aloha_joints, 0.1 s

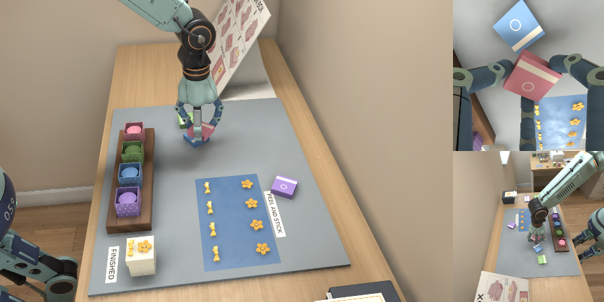R joints -9 35 91 -2 47 50, 532 83 81, 1 -1 -100, 76 -65 1, 49, tips 0 -27 146, 31 17 147, -30 16 147. Torso joints 291. Base. Camera 442 -677 673, 15 74 -66, 98 -20 1
[-0.154, 0.618, 1.587, -0.034, 0.814, 0.878, 0.34, 0.000, -0.027, 0.146, 0.031, 0.017, 0.147, -0.030, 0.016, 0.147, 0.291, 0.000, 0.000, 0.000]

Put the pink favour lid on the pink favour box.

[-0.176, 0.542, 1.699, -0.036, 0.775, 0.494, 0.24, 0.000, -0.024, 0.145, 0.022, 0.013, 0.145, -0.022, 0.012, 0.145, 0.291, 0.000, 0.000, 0.000]
